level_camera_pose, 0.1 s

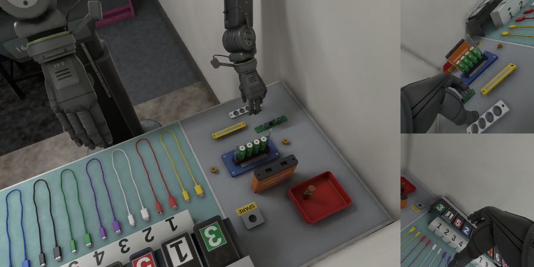R -200 395 280, 0 100 0, 39 0 -92, 81, tips 13 -10 103, 18 89 104, 3 90 105, -11 90 102, -24 88 86. L 102 712 528, 2 100 0, -40 0 92, 36, tips 12 -15 105, 20 -63 106, 5 -64 105, -9 -34 55, -18 -32 50. Base. Camera 774, -5 85 52, 100 6 0
R450599320500600500539500408081t500500500i500500500m500500500r500500500l500500500 L525678382502600500460500592036t500500500i500500500m500500500r500500500l500500500 B500500500

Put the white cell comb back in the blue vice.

L524684388500600500461500592035r500500499
